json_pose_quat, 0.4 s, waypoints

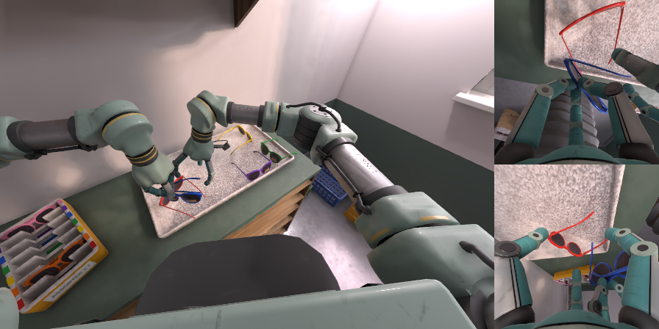R 479 139 141, -11 32 -94, -97 17 18, 96, tips 0 -56 147, 48 28 147, -48 28 146. L 387 203 170, -1 0 -100, 95 -30 -1, 1, tips 0 11 146, 5 -5 146, -6 -5 146. Base. Camera 105 -4 597, 65 -7 -76, -10 -99 0
{"right": {"position": [0.479, 0.139, 0.141], "rotation": [0.058, -0.625, 0.762, 0.162], "gripper": 0.096, "thumb": [0.000, -0.056, 0.147], "index": [0.048, 0.028, 0.147], "middle": [-0.048, 0.028, 0.146]}, "left": {"position": [0.387, 0.203, 0.170], "rotation": [0.004, -0.806, -0.591, 0.003], "gripper": 0.001, "thumb": [0.000, 0.011, 0.146], "index": [0.005, -0.005, 0.146], "middle": [-0.006, -0.005, 0.146]}, "base": [0.000, 0.000, 0.000]}

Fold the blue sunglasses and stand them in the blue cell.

{"right": {"position": [0.440, 0.111, 0.135], "rotation": [0.060, -0.624, 0.762, 0.162], "middle": [-0.049, 0.029, 0.147]}, "left": {"position": [0.387, 0.201, 0.170], "gripper": 0.004, "thumb": [0.000, -0.003, 0.138], "index": [-0.012, 0.006, 0.133], "middle": [0.011, 0.007, 0.133]}, "base": [0.000, 0.000, -0.001]}
